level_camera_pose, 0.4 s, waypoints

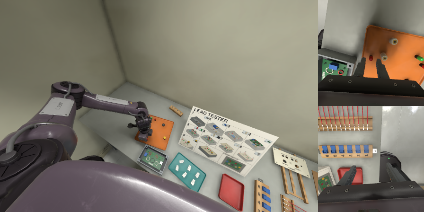R 446 593 -154, 0 100 0, -45 0 -89, 80. L -88 705 300, 0 100 0, 23 0 97, 28. Base. Head 20 50. Camera 755, 0 77 64, 100 0 0
R612648211500600500455500411080 L478676325500600500523500597028 B500500500 E500500

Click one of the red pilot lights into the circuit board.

L478682325500600500523500597028
